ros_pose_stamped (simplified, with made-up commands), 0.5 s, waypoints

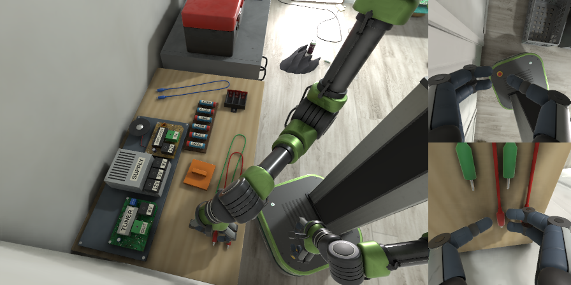R 530 18 861, 4 21 -98, -87 48 7, 20, tips 0 -20 129, 12 18 130, -12 18 130. L 281 99 742, 23 -11 -97, -43 -90 0, 21, tips 0 19 130, 12 -19 130, -12 -19 130. Base. Camera 550 135 1585, -13 -50 -86, -95 30 -3
right_pose: {position: {x: 0.5303, y: 0.0175, z: 0.8610}, orientation: {x: -0.502, y: 0.858, z: 0.084, w: 0.070}}
right_gripper: {position: 0.0204}
right_thumb: {thumb_x: 0.0000, thumb_y: -0.0196, thumb_z: 0.1291}
right_index: {index_x: 0.0115, index_y: 0.0178, index_z: 0.1302}
right_middle: {middle_x: -0.0115, middle_y: 0.0178, middle_z: 0.1302}
left_pose: {position: {x: 0.2812, y: 0.0988, z: 0.7416}, orientation: {x: 0.967, y: -0.217, z: 0.127, w: 0.027}}
left_gripper: {position: 0.0208}
left_thumb: {thumb_x: 0.0000, thumb_y: 0.0194, thumb_z: 0.1297}
left_index: {index_x: 0.0115, index_y: -0.0186, index_z: 0.1302}
left_middle: {middle_x: -0.0115, middle_y: -0.0186, middle_z: 0.1302}
base: {forward: 0.0000, left: 0.0000, turn_left: 0.000}

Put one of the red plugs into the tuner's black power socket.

right_pose: {position: {x: 0.5294, y: 0.0168, z: 0.8501}, orientation: {x: -0.502, y: 0.858, z: 0.084, w: 0.070}}
right_gripper: {position: 0.0208}
right_thumb: {thumb_x: 0.0000, thumb_y: -0.0199, thumb_z: 0.1292}
right_index: {index_x: 0.0115, index_y: 0.0182, index_z: 0.1302}
right_middle: {middle_x: -0.0115, middle_y: 0.0182, middle_z: 0.1302}
left_pose: {position: {x: 0.2810, y: 0.0986, z: 0.7417}, orientation: {x: 0.967, y: -0.217, z: 0.128, w: 0.027}}
left_gripper: {position: 0.0216}
left_thumb: {thumb_x: 0.0000, thumb_y: 0.0201, thumb_z: 0.1296}
left_index: {index_x: 0.0115, index_y: -0.0189, index_z: 0.1305}
left_middle: {middle_x: -0.0115, middle_y: -0.0189, middle_z: 0.1305}
